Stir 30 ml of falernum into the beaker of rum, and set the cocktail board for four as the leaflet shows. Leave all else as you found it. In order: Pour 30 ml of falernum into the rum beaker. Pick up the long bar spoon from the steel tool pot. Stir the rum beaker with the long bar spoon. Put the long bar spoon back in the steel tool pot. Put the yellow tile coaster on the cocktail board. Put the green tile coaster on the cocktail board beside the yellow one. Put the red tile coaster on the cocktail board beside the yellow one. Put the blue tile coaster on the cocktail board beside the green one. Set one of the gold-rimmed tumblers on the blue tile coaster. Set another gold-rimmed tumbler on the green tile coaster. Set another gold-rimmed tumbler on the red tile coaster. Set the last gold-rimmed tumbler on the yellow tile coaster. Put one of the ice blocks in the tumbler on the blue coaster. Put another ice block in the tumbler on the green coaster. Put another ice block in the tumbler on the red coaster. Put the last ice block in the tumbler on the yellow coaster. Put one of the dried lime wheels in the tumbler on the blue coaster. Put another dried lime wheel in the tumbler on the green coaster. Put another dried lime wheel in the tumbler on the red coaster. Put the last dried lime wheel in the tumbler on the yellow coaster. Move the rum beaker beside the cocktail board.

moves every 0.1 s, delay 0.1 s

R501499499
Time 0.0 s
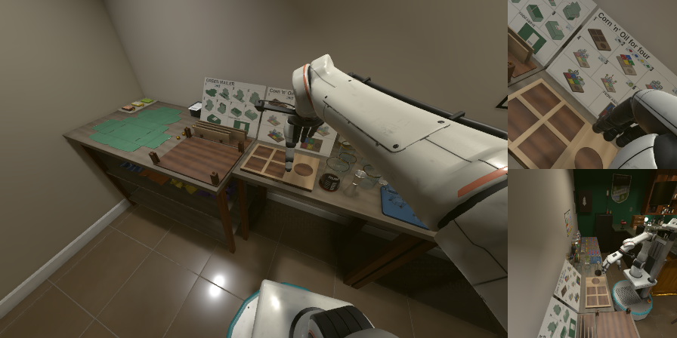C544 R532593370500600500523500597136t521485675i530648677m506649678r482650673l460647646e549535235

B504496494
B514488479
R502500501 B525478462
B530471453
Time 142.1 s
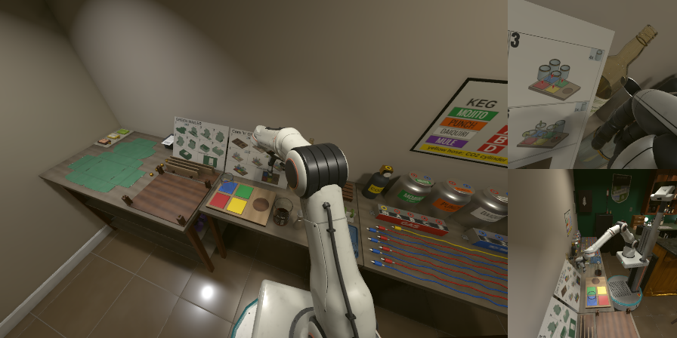C544 R539667420498600497593503535059t521512677i521621678m509562606r486557594l470555585e532561313

R557504497502510499500
R550503497502509499500
R538502498501507498500
R525502499501504498500
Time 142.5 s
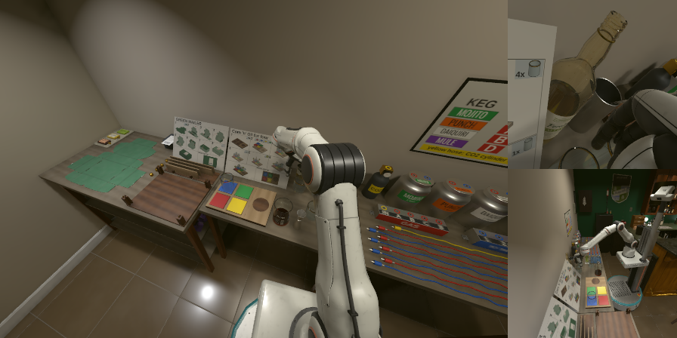C544 R560669420498600499597502523059t521512677i521621678m509562606r486557594l470555585e540561314

R514501499501502498500
hold
hold
R500499499500500500500
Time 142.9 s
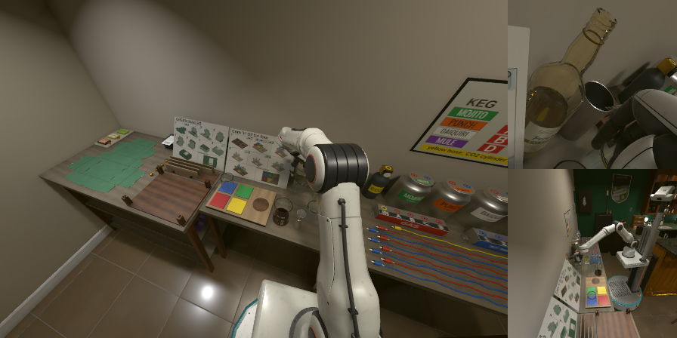C544 R568670420500600500598500519059t521512677i521621678m509562606r486557594l470555585e543562315

hold
hold
R501507498
R501517498
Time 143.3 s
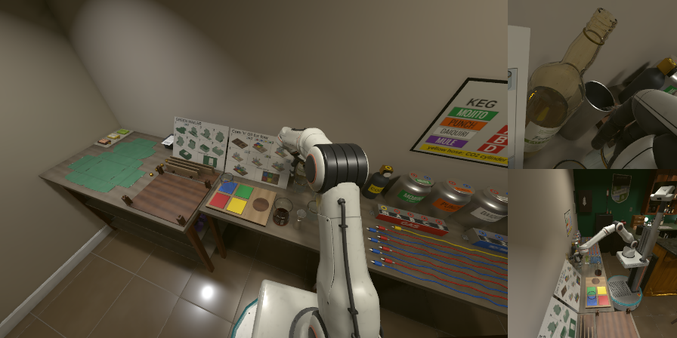C544 R568670420500600500598500519059t521512677i521621678m509562606r486557594l470555585e543562315

R502527497
R502530498
R502526498
R501517499
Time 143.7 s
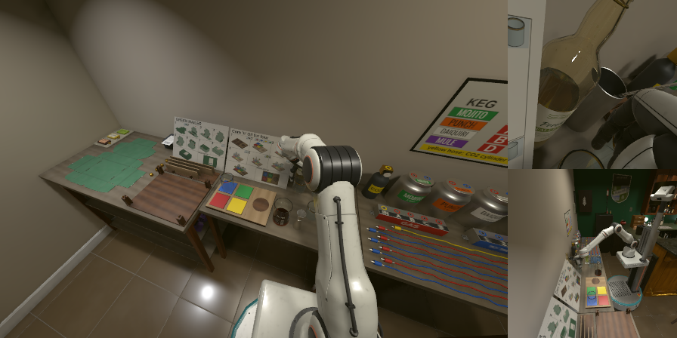C544 R568682420500600500598501519059t521512677i521621678m509562606r486557594l470555585e543565318

R501507498
hold
R500499499
hold
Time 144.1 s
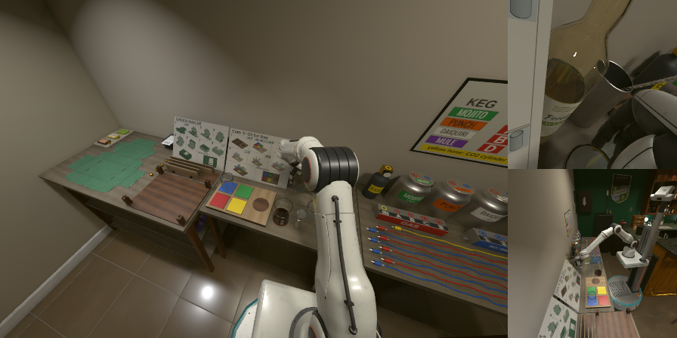C544 R568685420500600500598500519059t521512677i521621678m509562606r486557594l470555585e543567320

hold
hold
Rt500505500i500496500
hold
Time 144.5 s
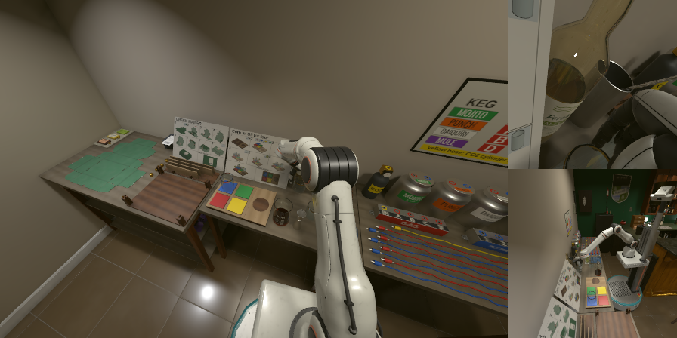C544 R568685420500600500598500519059t521512677i521621678m509562606r486557594l470555585e543567320

Rt500505500i500496500
Rt500504500i500496500
Rt500504500i500496500
Rt500504500i500496500
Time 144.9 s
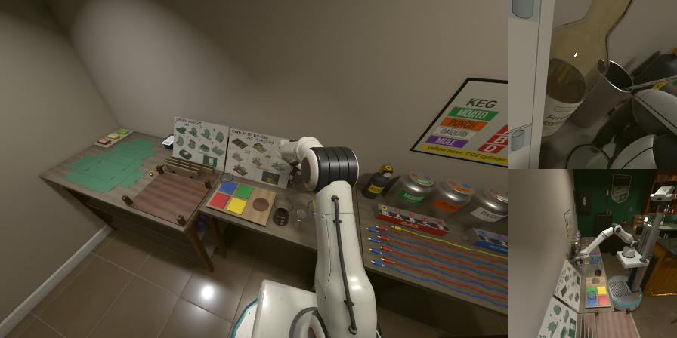C544 R568685420500600500598500519050t521518677i521616678m509562606r486557594l470555585e543567320

Rt500504500i500495500
Rt500504500i500499500
Ri500496500m500500499
Rt501512499i501487499m500500496r500501497l500501497
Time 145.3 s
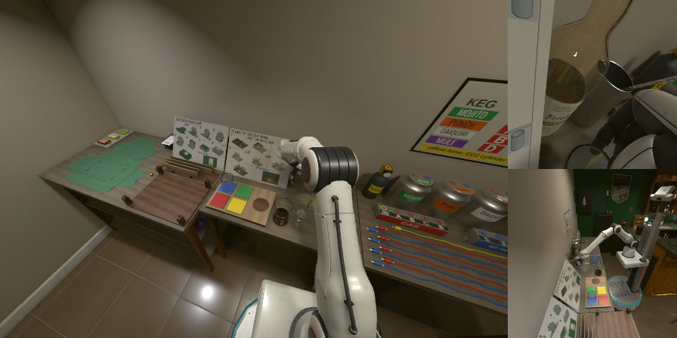C544 R568685420500600500598500519046t521520677i521614678m509562606r486557594l470555585e543567320

Rt501522497i502477497m500499495r500500496l501500496
Rt502525496i503475496m500500495r500500496l501501496
R501494499t502527495i503473495m500500495r500500496l501501496
R501486499m500500495r500500496l501501496
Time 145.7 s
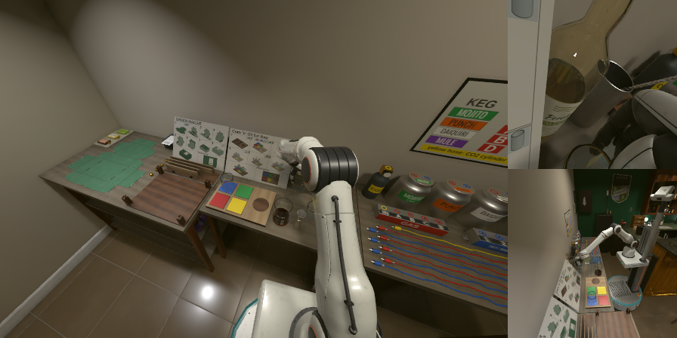C544 R568685420500600500598500519043t521522677i522612678m509561600r486557590l470556581e543567320

R498473498m500500496r500500496
R493461495t501526496m500500496r500501496l500501497
R481458490499498499500m500500496r500501496l500500497
R464464485499496499500m500500496r499501496l500501497
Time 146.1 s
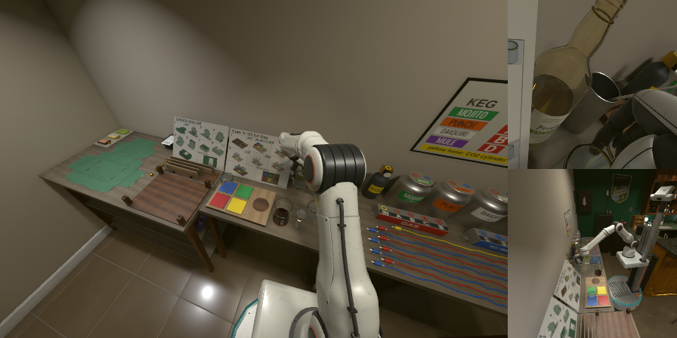C544 R566673418500600500598500519043t521522677i522612678m509562595r486558585l470557577e542563316

R450473486499495500500m500501496r499501496l500501497
R443480490499493501500
R441486493499491501500
R440490495499490501500m500502499r500502499l500501499
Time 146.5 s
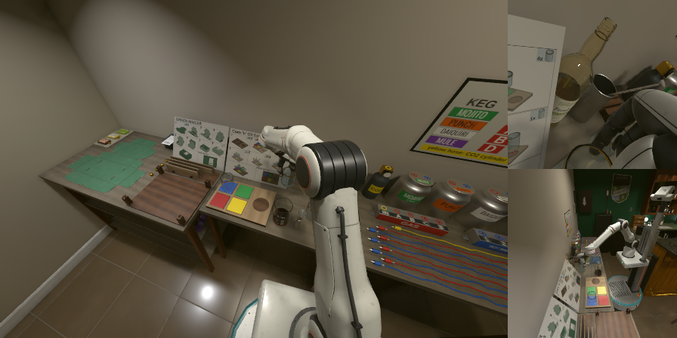C544 R544662413500600500596500528044t521522677i522611678m509562590r486558581l469559573e536555308

R439491496500489501500
R438491496500488501500
R439492496500487501500t503526495r499502499
R439494496501487501500
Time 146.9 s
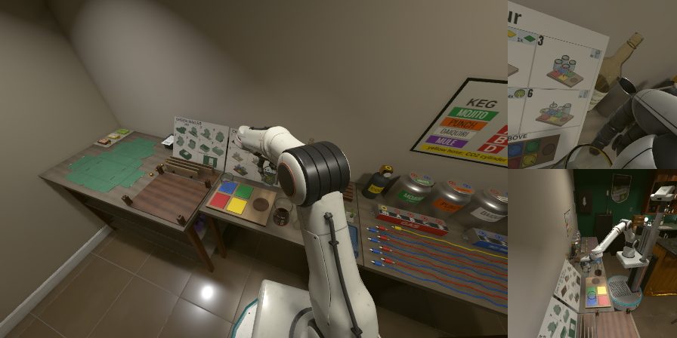C544 R518659412501600500590500544045t521522677i522611678m509564589r486560580l469560572e527555304

R440497496501487501500
R440501496500487501500
R450511497500488501500
R468525498500492501500
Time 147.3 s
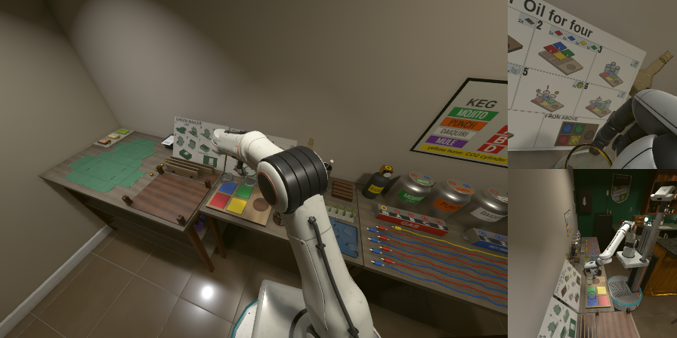C544 R491659410501600500579499561045t522522676i522611678m509564589r485561580l469560572e518557303

R486529498500496501500
R496523499
R500512499
hold
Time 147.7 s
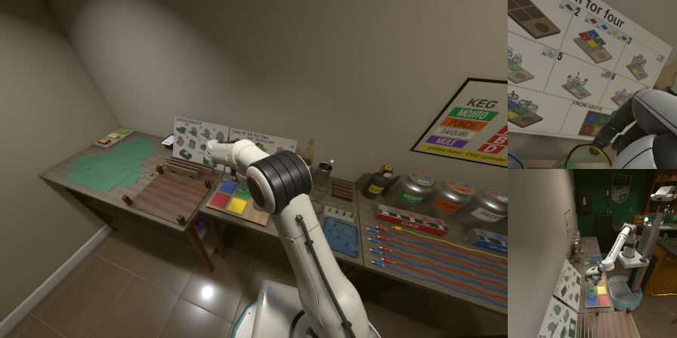C544 R485670410501600500576499565045t522522676i522611678m509564589r485561580l469560572e513561305

hold
R501498499
hold
R501502499
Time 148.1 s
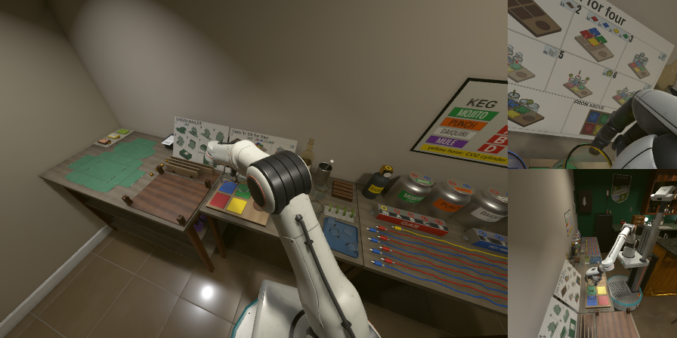C544 R485671410500600500576500565045t522522676i522611678m509564589r485561580l469560572e513561305

R501507498
R501513498
R501516499
R501516499
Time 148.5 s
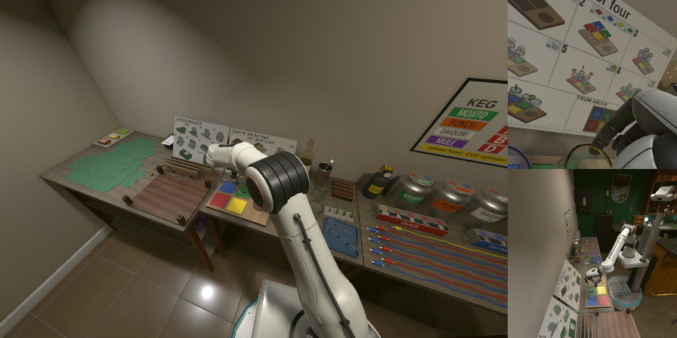C544 R485675410500600500576500565045t522522676i522611678m509564589r485561580l469560572e512563306

R501511499
R501505499
hold
R501500498
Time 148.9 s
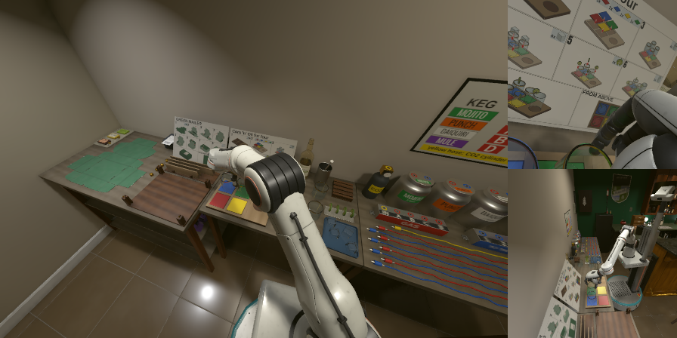C544 R485680410500600500576500565044t522522676i522611678m509564589r485561580l469560572e511565308

hold
hold
R501498499
hold
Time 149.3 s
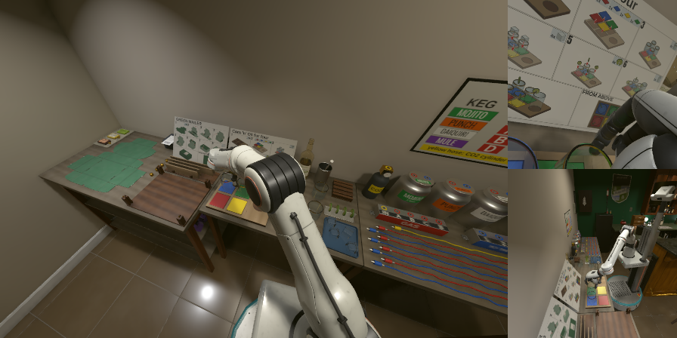C544 R485680410500600500576500565044t522522676i522611678m509564589r485561580l469560572e511565308

hold
hold
hold
hold
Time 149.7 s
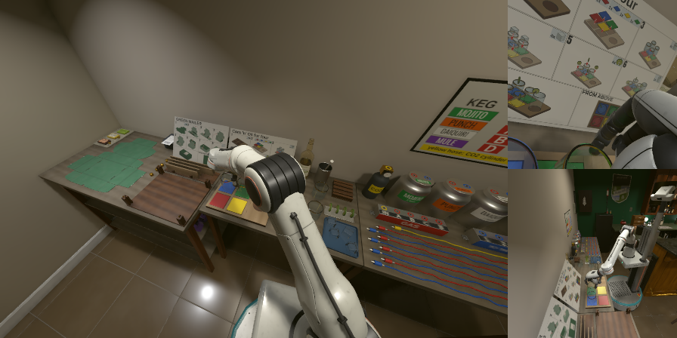C544 R486680410500600500576500565045t522522676i522611678m509564589r485561580l469560572e512565308

hold
hold
Rt501519498i501481498
Rt500505500i500495500
